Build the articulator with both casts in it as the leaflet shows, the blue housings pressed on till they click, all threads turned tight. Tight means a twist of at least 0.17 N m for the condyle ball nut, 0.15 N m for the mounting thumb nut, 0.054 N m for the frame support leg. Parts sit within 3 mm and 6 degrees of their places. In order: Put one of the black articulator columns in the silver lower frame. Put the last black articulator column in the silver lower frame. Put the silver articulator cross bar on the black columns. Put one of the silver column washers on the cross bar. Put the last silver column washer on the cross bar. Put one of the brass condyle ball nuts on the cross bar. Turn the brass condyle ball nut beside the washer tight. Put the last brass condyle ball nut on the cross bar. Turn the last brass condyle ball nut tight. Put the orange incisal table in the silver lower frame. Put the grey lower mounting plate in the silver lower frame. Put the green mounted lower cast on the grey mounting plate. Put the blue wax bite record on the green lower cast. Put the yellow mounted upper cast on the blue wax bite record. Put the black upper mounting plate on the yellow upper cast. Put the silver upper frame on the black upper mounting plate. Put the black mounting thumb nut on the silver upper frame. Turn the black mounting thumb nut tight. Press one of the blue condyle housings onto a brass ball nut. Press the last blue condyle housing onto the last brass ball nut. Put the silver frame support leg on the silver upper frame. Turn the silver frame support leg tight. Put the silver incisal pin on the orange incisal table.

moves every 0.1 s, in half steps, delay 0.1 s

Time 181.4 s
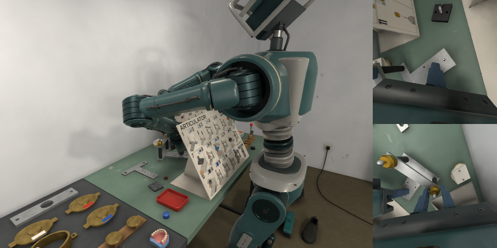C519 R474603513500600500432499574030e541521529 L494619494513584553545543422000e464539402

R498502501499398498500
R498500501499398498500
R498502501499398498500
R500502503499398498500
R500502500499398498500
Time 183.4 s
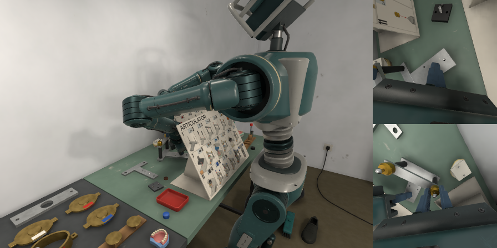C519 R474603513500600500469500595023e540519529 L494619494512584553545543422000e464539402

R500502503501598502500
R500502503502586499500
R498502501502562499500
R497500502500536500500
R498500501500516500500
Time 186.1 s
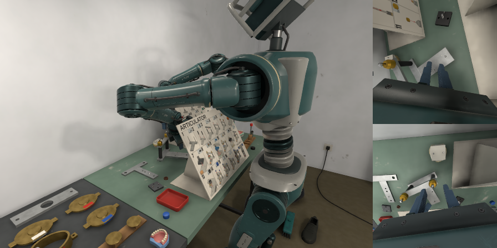C519 R476590515500600500545500589041e543510530 L492606490511586550547540421022e462531399

R580460565500510500500 L467424414477490503535
R589480570502510499500 L464432406475488504500
R593496575500512497500 L460440399473488504500
R590506574499512498500e590498559 L459450394471488502500e515454429
R593514575499512498500e595514558 L457462388470488501500e521464427
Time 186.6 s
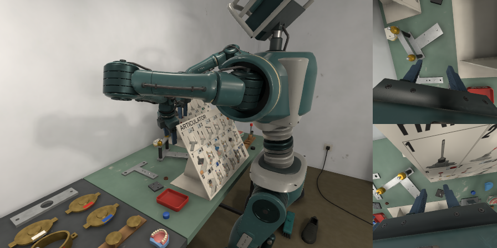C519 R501583535500600500555500584041e569499549 L480585461502596528555522420061e463511376

R591516573500510500500e597526551 L457478386467486501500e521480430
R589520573500510500500e598532542 L457506386467486501500e520498438
R589524573502512499500e595532532 L461536393472488500500e517512451
R589528570500512497500e594540525 L472574420479492499500e507524477
R586530570499510498500 L483602450484494500500
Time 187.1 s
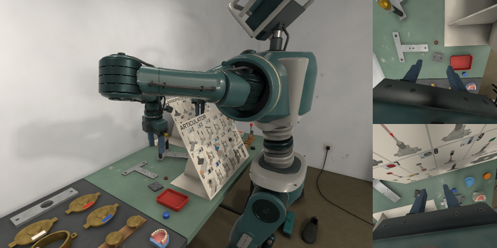C519 R524588553500600500562500578041e591505559 L470588435500600505564504423061e467510361

R586534572500510500500 L493612478
R586538570500512500500e584538502 L498608494e486554521
R586540567500512500500e546524499 L500584497e492550516
R585542568500510500500e566526493 L502558499
R582544568500510500500e565538492 L500528500
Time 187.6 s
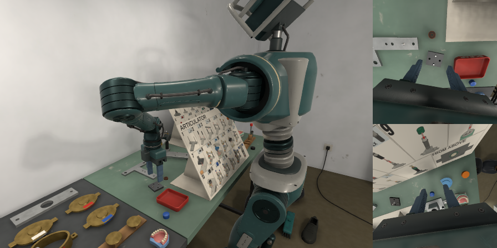C519 R548598572500600500570500571041e614514560 L469615430500600500565500424061e465522365

R585554565500510500500e552536492 L500508500
R572560558500510500500e533524494
R561564551500508500500e516518495
R539554533e502514499 L500500500
R517542515502502499500e493510501
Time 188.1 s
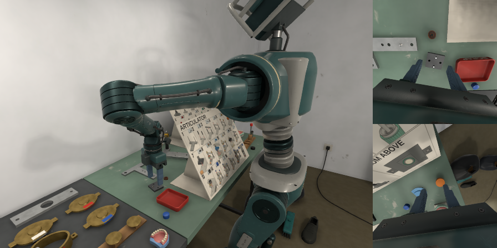C519 R569614587500600499576501565041e626522558 L469617430500600500565500424061e465524366

R502524503
R500510500
R500504500
hold
hold
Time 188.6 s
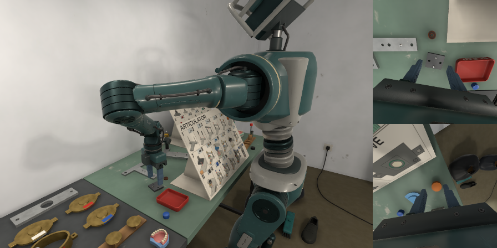C519 R570619588501600500576500565041e625523559 L469617430500600500565500424061e465524366

hold
hold
hold
R502498499
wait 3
R506510501
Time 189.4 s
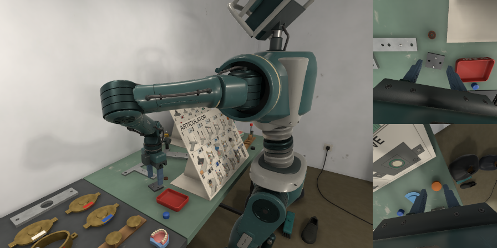C519 R570618588500600500576500565041e625523558 L469617430500600500565500424061e465524366

R510522500500500503500
R507526499
R504524499
R500520500
R500518500
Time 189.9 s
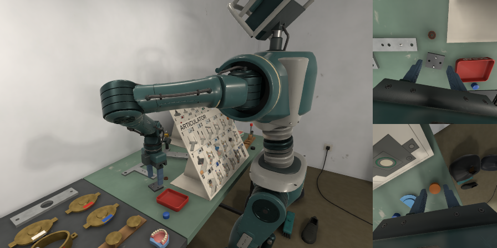C519 R572624588499600500576501565041e625525559 L469617430500600500565500424061e465524366

hold
R500502500
R500500500500500500460
hold
hold
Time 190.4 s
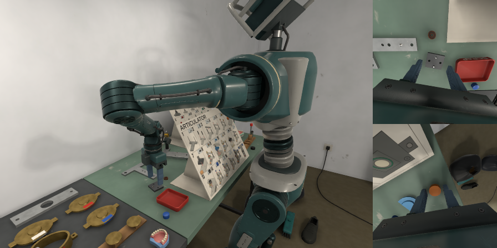C519 R572626588499600500576501565031e624526559 L469617430500600500565500424061e465524366

hold
hold
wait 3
R495478494500502500500
R486456483500506500500
R467448455500514500500
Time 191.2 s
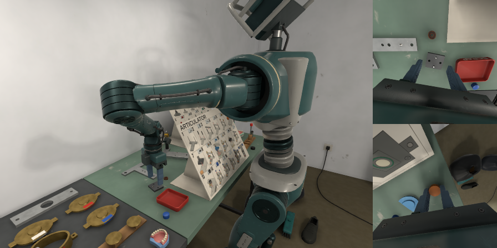C519 R571624588499600500577501564026e625525559 L469617430500600500565500424061e465524366

R448450429500520497500
R438458416500524497500
R433466410500526500500e465488510
R434474407500526500500e453488512
R432478406500528500500e441486509
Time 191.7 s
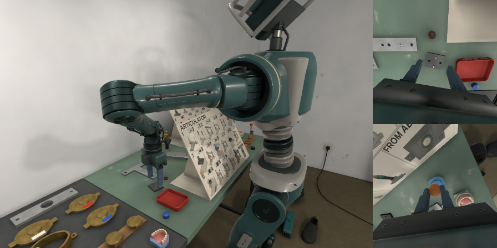C519 R557611569500600500587500549026e622522559 L469617430500600500565500424061e465524366

R432482406500528500500
R432482406500528500500
R430486402500528500500
R431490404500528500500
R430492405501528502500e398498487
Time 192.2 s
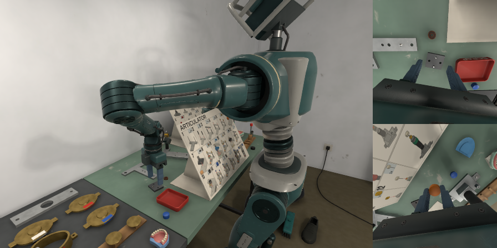C519 R537606542500600500597500524026e602520562 L469617430500600500565500424061e465524366

R430494405500528503500e401498482
R430498402498528501500e399506473
R430502402498528501500e396512463
R430506405501528502500e398512456
R430510405501528502500
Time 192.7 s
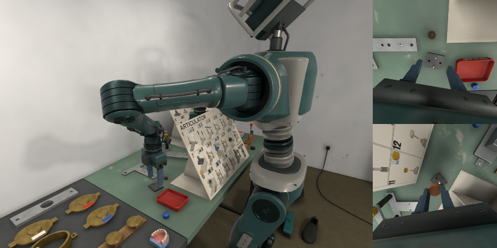C519 R517605516500600500600500498026e573521555 L469617430500600500565500424061e465524366

R434522407498526501500
R442532418498524501500
R463536447500516500500
R481534477
R492524493500502503500
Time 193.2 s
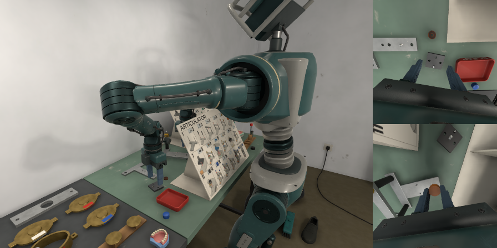C519 R501612493501600500597499475026e551528540 L469617430500600500565500424061e465524366

R497512500
hold
hold
hold
R505514496 Le500496503
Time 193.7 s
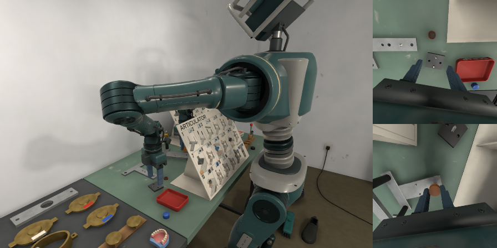C519 R500615492500600500597500475026e550530539 L469617430500600500565500424061e465524366

R508526494
R505526496
R502520499
R498518501
R500518500
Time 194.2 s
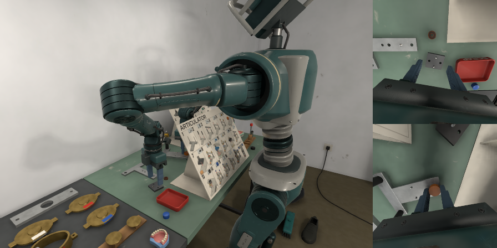C519 R501621492500600500597500475026e550533538 L469617430500600500565500424061e465524366

R502512499
hold
hold
R502506499
R502502499499500498512
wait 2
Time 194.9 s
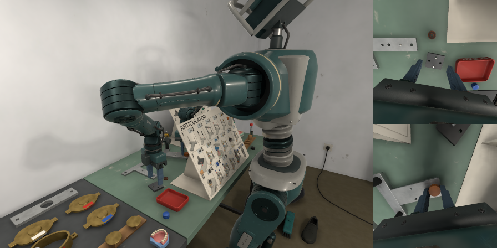C519 R501622492500600500597500475032e550534538 L469617430500600500565500424061e465524366

hold
hold
hold
R500478503 L500522500500498500500
R503456513500498500536 L499542498
R514446540500490500500 L499538498
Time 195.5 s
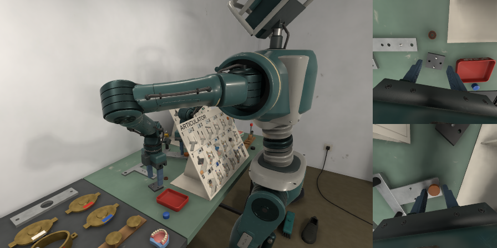C519 R501620492500600500597500475038e550533538 L469619430500600500565500424061e465524367

R525442567500480500500 L500524500
R537448585500474500500 L501510502
R545456592499472498500 L500502500500500500460
R554462593499470498500 L500500500500500500460
R559468591502470499500e588468543 L500500500500498500460e500500500
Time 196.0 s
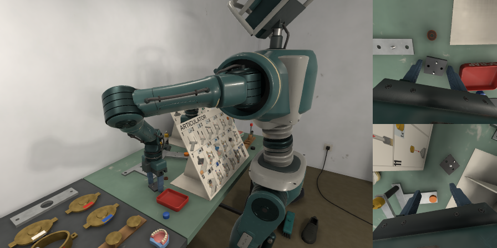C519 R509606510500600500600500493074e565523551 L469625430500600500566500424059e464527369

R564474587502468499500e590472536 L500500500500500500460e498496504
R567474584499468498500e598482530 L500500500500500500490
R575478581499468498500e603484523 L500500500500500500490
R581482579499466498500 L500500500500500500490
R584486576500466497500 L500500500
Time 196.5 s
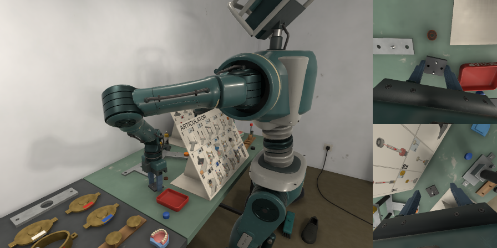C519 R528598534500600500597501523074e593516561 L469625430500600500566500425047e464527369

R587490571502466499500
R591494566500466500500
R595498562499466498500
R598504555499468498500
R601512550500468500500
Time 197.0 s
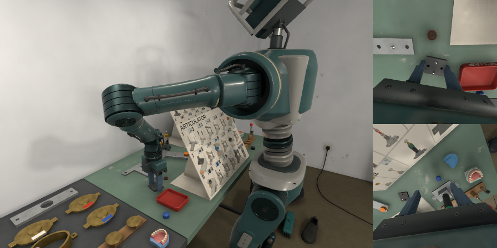C519 R553595553500600500585501553074e624517559 L469625430500600500566500425047e464527369

R600522543502468499500
R600532536500470497500
R588550527499474498500
R572564520500480500500e542512469
R542560510500488500500
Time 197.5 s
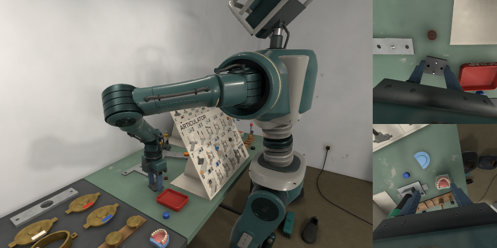C519 R581603564500600500566500575074e648522548 L469625430500600500566500425047e464527369

R517546505
R504526499
hold
hold
hold
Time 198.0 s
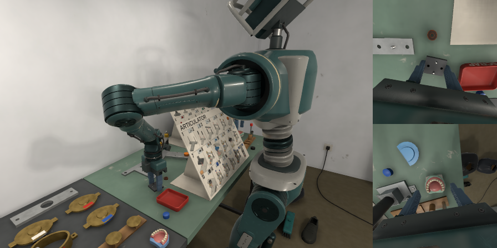C519 R587614565500600500562500579074e649523547 L469625430500600500566500425047e464527369

R498500501 L500480500
L500458500
L500444503
L502436506500502500500
L507422525500510500500
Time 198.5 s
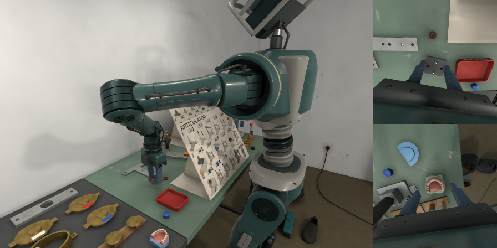C519 R586614565500600500562500578074e649523547 L469615431500600500566500425047e465523366

L513414548500520500500
L520428576500532500500e484464566
L525448595499540498500
L528468606499544498500
L532486610500546500500
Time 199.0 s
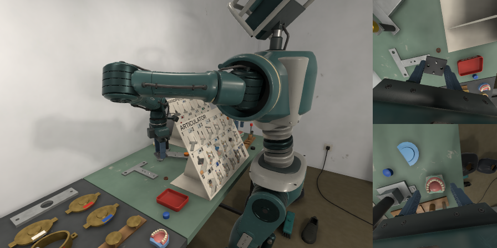C519 R586614565500600500562500578074e650524547 L475596453500600499539499408047e461514384

L533502612501546502500
L531512613503546500500
L530524609502546499500
L529536604502544499500e526526607
L526550594503540500500
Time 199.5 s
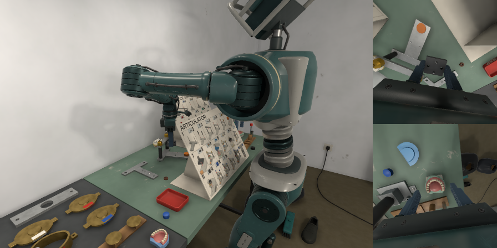C519 R586614565500600500562500578074e650524547 L484599480501600499499499400047e464518410

L522562579503534500500
L513558551501520502500
L503544520501508502500
L498528504
L497514500
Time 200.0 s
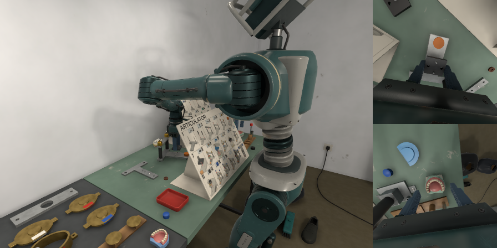C519 R586614565500600500562500578074e649523547 L488613495500600500478500402047e471528428

hold
hold
hold
L498514501
L495526504
L498526504
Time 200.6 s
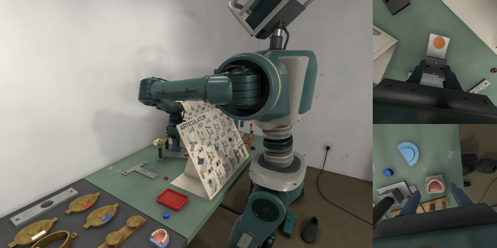C519 R586614565500600500562500578074e649523547 L488616495500600500478500402047e472531429

L500520503
L502518499
L499516498
L499516498
hold
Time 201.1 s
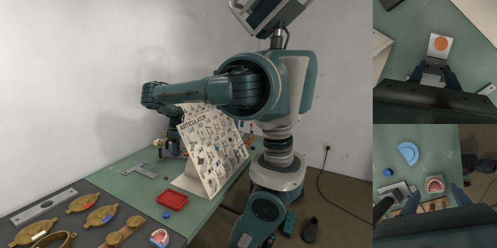C519 R587613565500600500562500578074e649523547 L487619496500600500478500402047e473533430

hold
L499502498
L499488498
L500472500
L500464500
L500478500
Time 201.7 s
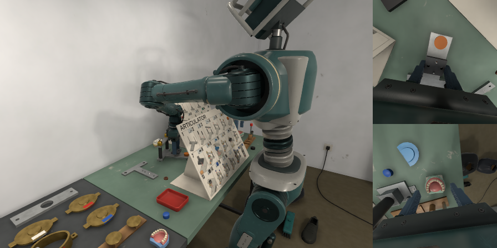C519 R586614565500600500562500578074e649523547 L487617496500600500478500402047e472531429

hold
L500502500
hold
hold
hold
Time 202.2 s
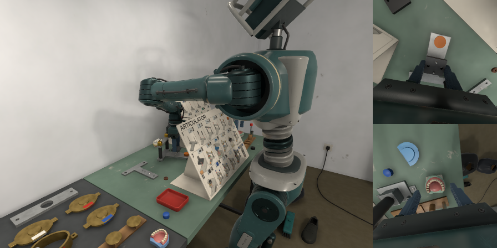C519 R586614565500600500562500578074e649523547 L487614496500600500478500402047e472529429

hold
L498512501
L498524501
L498524501
L500518500
L500514500
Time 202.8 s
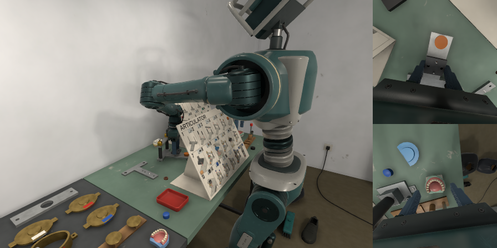C519 R586614565500600500562500578074e649523547 L487619496500600500478500402047e473532429

L500508500
L500504500
L497502500
hold
L499500498
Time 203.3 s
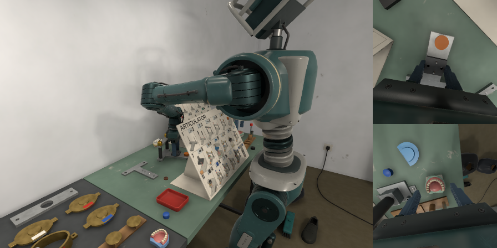C519 R586614565500600500562500578074e649523547 L487620496500600500478500402047e473533429

L500500497
hold
L503500498
L504500499
L503500500
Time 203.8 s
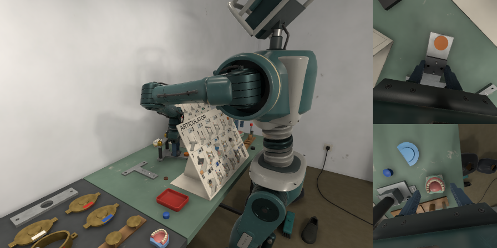C519 R586614565500600500562500578074e649523547 L487620496500600500478500402047e473533429

L501500502
hold
L500500503
hold
L497500500
L499504498
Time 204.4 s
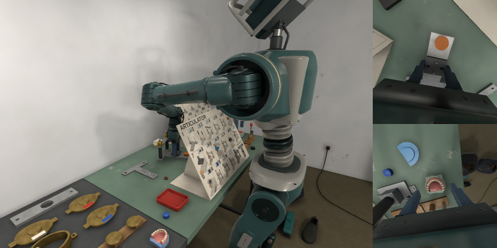C519 R586614565500600500562500578074e649523547 L487620496500600500478500402047e473533430

L499508498
L502508499
hold
hold
L500502500
L500502500502500499511
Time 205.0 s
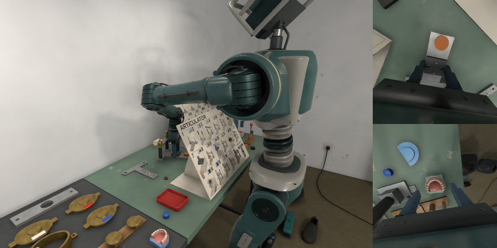C519 R586614565500600500562500578074e649523547 L487621496500600500478500402047e473534430

hold
L500500500500500500500
hold
hold
hold
R503510498500508500500 L500478497
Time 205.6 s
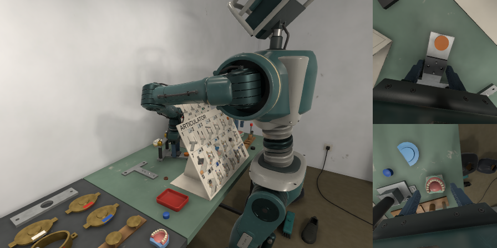C519 R586614565500600500562500578074e649523547 L487621496500600500478500402058e473534429

R503522495500516500500 L500454490500502500487
R502536496500512500500 L496440460500506500500
R500546500 L491440425500512500500
R500538500 L477450403500518500500
R499522498 L462464395499522498500e466462399
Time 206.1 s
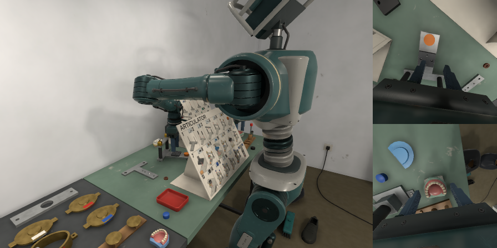C519 R587622564500600500568500573074e645523550 L485608484499600501472501404045e465523415

R502510499 L439480401499524498500e476470396
R500502500500500500460 L417494415499526498500
R500500500500500500460 L400508439499526498500
R498500501500500500460 L390520462499524498500
R500500500500500500460 L391536482498522501500
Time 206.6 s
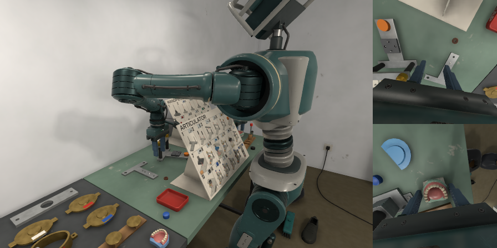C519 R587624564500600500568500573062e644524550 L467604463500600501452501412045e461519395

R500500500500500500490 L403548498498518501500
R500500500500500500490 L438552506498510501500
R500500500500500500490 L471548505501504502500
L492528503501502502500
L498508501
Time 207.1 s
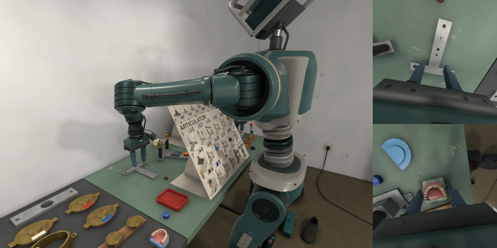C519 R587624564500600500568500573058e644524550 L446617462500600500441500419045e462528397

hold
hold
hold
hold
R500482500
R500460500
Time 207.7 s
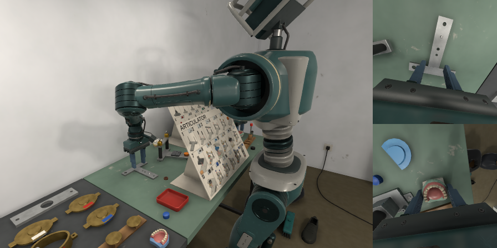C519 R587624564500600500568500573058e644524550 L446618462500600500441500419045e462528397

R498446501
R492438499500494500500
R469426496500476500500
R444422491500456500500
R421430484499436498500
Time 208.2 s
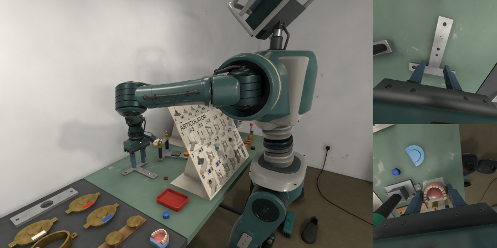C519 R580604564500600500554500584058e648523548 L446617462500600500441500419045e462528397

R407442479499424498500
R399456473500416500500
R396464465500410500500
R398470459500408500500
R398474456498406501500
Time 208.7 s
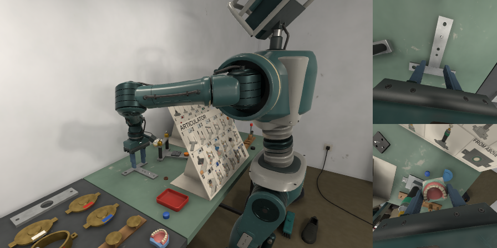C519 R552592555500600501475500597058e625519559 L446618462500600500441500419045e462528397

R400482449497404500500e394480518
R401486443499402498500
R404490441500402500500
R408494435498402501500
R410498431498402501500
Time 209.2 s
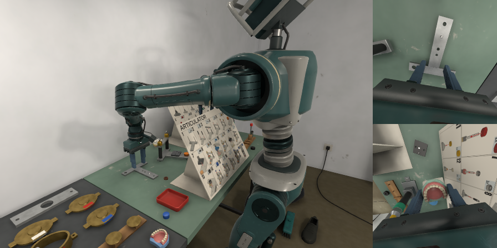C519 R528589542501600500411501545058e600516561 L446618462500600500441500419045e462528397

R411502427498402501500e397498477
R418508422497402500500e398500469
R421512420499402498500
R427518418500406500500
R431524414498408501500
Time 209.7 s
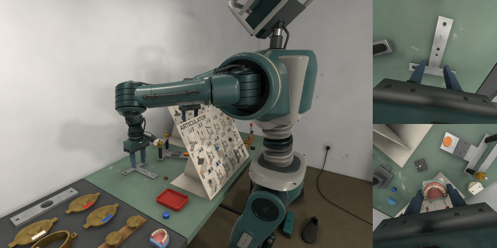C519 R504591521501600500411501455058e571517554 L446618462500600500441500419045e462528397

R436534413498410501500
R443544415500416500500
R455558424500428500500
R466568438498444501500
R481560464498468501500
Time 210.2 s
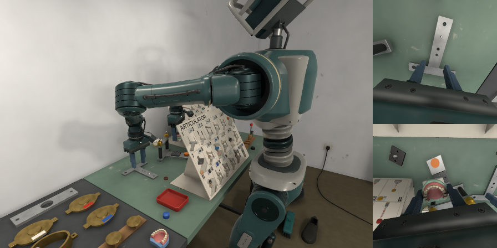C519 R487606497501600500473500404058e547528536 L446618462500600500441500419045e462528397

R493542488498488501500
R499524498
R502512499
hold
hold
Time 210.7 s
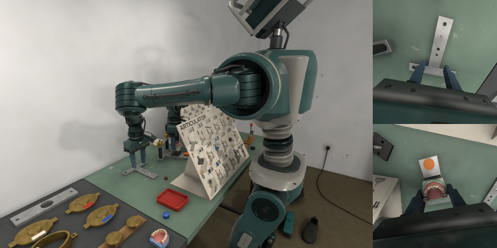C519 R487612495500600500478500403058e545532533 L446618462500600500441500419045e462528397

hold
R498510504500498500500
R498520507
R500520503500498500500
R500516500
R500516500
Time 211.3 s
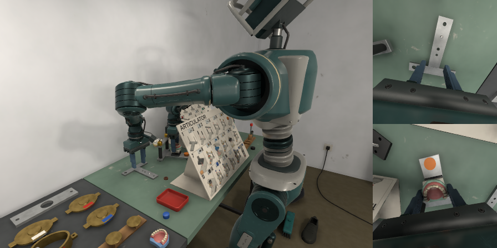C519 R486616496500600500479500402058e545534533 L446618462500600500441500419045e462528397

R500518500
hold
hold
R501506502
hold
